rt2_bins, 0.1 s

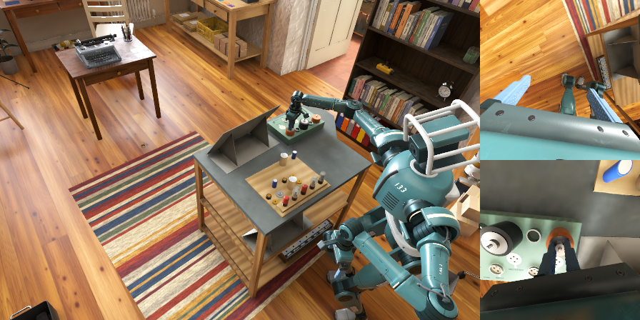R 419 -642 105, 0 0 -100, 55 83 0, 17. L 367 271 208, 0 0 -100, 0 -100 0, 110. Base. Camera 770 847 1282, -3 -71 -70, -100 -1 5

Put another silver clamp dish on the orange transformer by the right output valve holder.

0 128 128 128 128 128 128 228 128 128 128 128 128 128 0 128 128 128
